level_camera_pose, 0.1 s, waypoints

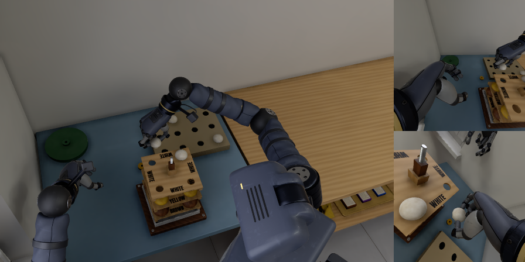R -74 1013 784, 0 100 1, -83 0 -56, 20, tips 16 22 107, 17 70 108, 6 45 64, -10 43 57, -22 42 52. L -230 929 587, 48 81 35, 59 0 -81, 40, tips 15 -19 124, 24 -74 126, 6 -74 125, -10 -40 66, -21 -39 60. Base. Camera 1199, 5 77 64, 100 -7 0
R481753446500600501417500444020t500500500i500500500m500500500r500500500l500500500 L442732397548581535559500419040t500500500i500500500m500500500r500500500l500500500 B500500500

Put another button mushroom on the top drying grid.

R481744431501600500424500435005t500502499i500496499r500499501l501500500 L443732397549580534558500418039l500500499
